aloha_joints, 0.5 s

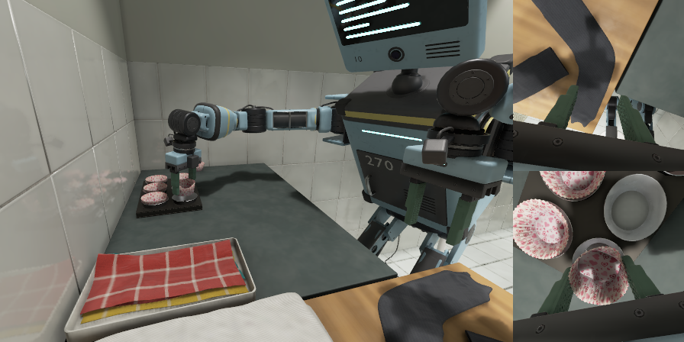R joints 119 39 -82 63 80 -92 80, 660 -357 64, 5 -8 -100, -84 -55 0, 63. L joints 127 55 -76 124 -78 103 -115, 421 237 163, 0 0 -100, -10 -100 0, 55. Torso joints 320. Base. Camera 844 383 357, -50 -81 -30, -86 52 3
[2.222, 0.959, -1.335, 2.159, -1.368, 1.794, -2.011, 0.50, 2.070, 0.677, -1.434, 1.096, 1.388, -1.610, 1.400, 0.57, 0.320, 0.000, 0.000, 0.000]

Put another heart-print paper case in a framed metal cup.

[2.222, 0.959, -1.335, 2.159, -1.368, 1.794, -2.011, 0.50, 2.042, 0.673, -1.430, 1.085, 1.385, -1.586, 1.395, 0.55, 0.320, 0.000, 0.000, 0.000]
